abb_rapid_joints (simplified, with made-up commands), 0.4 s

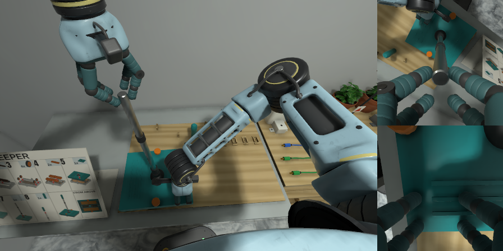R joints 90 17 -126 119 -110 59 -63, 294 -42 81, 1 1 -100, 99 -17 1, 40, tips 19 -28 131, 19 28 131, -19 28 131, -19 -28 131. L joints 156 14 -127 95 -28 82 164, 397 49 482, 0 0 -100, -37 93 0, 15, tips 19 16 132, 19 -16 132, -19 -15 131, -19 17 131. Torso joints 793. Base. Camera 126 -19 686, 59 -16 -79, -26 -97 0
T_ROB_R: MoveAbsJ [90.2,17.5,-125.8,119.0,-109.8,59.0,-63.1], v10, fine, tool0;
T_ROB_R: g_MoveTo 39.8;
T_ROB_R: Set_thumb [18.7,-27.9,130.9];
T_ROB_R: Set_index [18.6,28.1,130.9];
T_ROB_R: Set_middle [-18.6,28.3,130.9];
T_ROB_R: Set_ring [-18.6,-27.6,131.3];
T_ROB_L: MoveAbsJ [155.6,14.4,-127.5,94.5,-28.2,81.7,164.3], v10, fine, tool0;
T_ROB_L: g_MoveTo 15.3;
T_ROB_L: Set_thumb [18.7,15.9,131.8];
T_ROB_L: Set_index [18.6,-15.6,132.0];
T_ROB_L: Set_middle [-18.6,-14.8,131.4];
T_ROB_L: Set_ring [-18.6,16.8,131.5];
Set_torso [793.5];
Set_base [0.0,0.0,0.0];

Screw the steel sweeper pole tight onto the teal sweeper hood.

T_ROB_R: MoveAbsJ [89.8,17.4,-126.1,118.8,-110.3,58.7,-63.1], v10, fine, tool0;
T_ROB_R: g_MoveTo 40.3;
T_ROB_R: Set_thumb [18.7,-28.4,130.8];
T_ROB_R: Set_index [18.6,28.2,130.9];
T_ROB_R: Set_middle [-18.6,28.0,130.9];
T_ROB_R: Set_ring [-18.6,-27.7,131.2];
T_ROB_L: MoveAbsJ [149.6,16.2,-120.3,93.1,-34.2,84.5,138.9], v80, fine, tool0;
T_ROB_L: g_MoveTo 0.0;
T_ROB_L: Set_thumb [18.7,-7.2,120.7];
T_ROB_L: Set_index [18.6,17.1,113.4];
T_ROB_L: Set_middle [-18.6,15.2,114.8];
T_ROB_L: Set_ring [-18.6,-13.5,114.8];
Set_base [0.0,0.1,0.0];
